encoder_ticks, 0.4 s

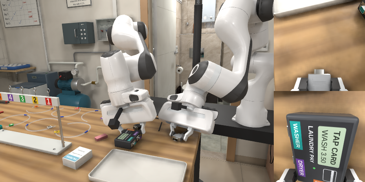R joints 18 43 9 81 8 52 15, 719 -14 27, -2 24 -97, 8 -97 -24, 62. L joints 18 27 -2 111 -136 4 -40, 660 136 15, 70 -14 -70, -19 -98 0, 30. Camera 1284 329 348, -84 -47 -26, -48 88 -4
2256,2539,2153,2973,2144,2635,2222,62,2252,2353,2025,3311,503,2094,1593,30

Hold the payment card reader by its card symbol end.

2227,2546,2183,2908,2121,2730,2075,53,2264,2352,2012,3309,517,2087,1579,0
